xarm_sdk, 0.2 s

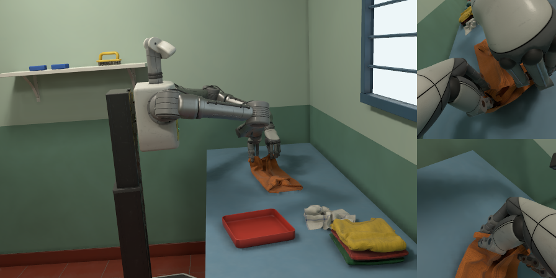R 535 263 871, -1 0 -100, 16 99 0, 1, tips 17 41 135, 26 56 136, 7 60 137, -12 52 132. L 646 269 872, 0 0 -100, -11 99 0, 0, tips 18 -45 133, 24 -61 135, 6 -60 134, -11 -57 131. Base. Camera 42 -1830 1482, 12 97 -22, 99 -14 -7
right.set_servo_cartesian([535.0, 263.0, 870.7, -179.9, -0.4, 171.0])
right.set_gripper_position(7)
right.move_thumb(16.9, 40.8, 135.1)
right.move_index(26.1, 56.3, 136.3)
right.move_middle(7.4, 59.6, 137.1)
right.move_ring(-11.5, 51.8, 131.6)
left.set_servo_cartesian([646.0, 269.4, 872.4, 179.9, 0.1, -173.6])
left.set_gripper_position(0)
left.move_thumb(17.8, -45.0, 132.5)
left.move_index(24.3, -61.4, 135.2)
left.move_middle(6.3, -59.7, 134.3)
left.move_ring(-10.9, -56.9, 131.4)
base.move(0.0, 0.0, 0.0)

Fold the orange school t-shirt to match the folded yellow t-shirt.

right.set_servo_cartesian([535.0, 258.4, 877.6, -180.3, -0.5, 171.0])
right.set_gripper_position(0)
right.move_thumb(18.8, 61.8, 127.3)
right.move_index(22.7, 44.1, 131.6)
right.move_middle(6.1, 50.4, 133.2)
right.move_ring(-11.5, 50.9, 130.9)
left.set_servo_cartesian([645.7, 263.6, 879.1, 179.5, 0.2, -173.6])
left.move_thumb(18.8, -55.9, 128.4)
left.move_index(23.0, -52.3, 131.9)
left.move_middle(6.2, -57.2, 133.3)
left.move_ring(-10.9, -55.9, 131.4)
base.move(0.0, -0.1, 0.0)
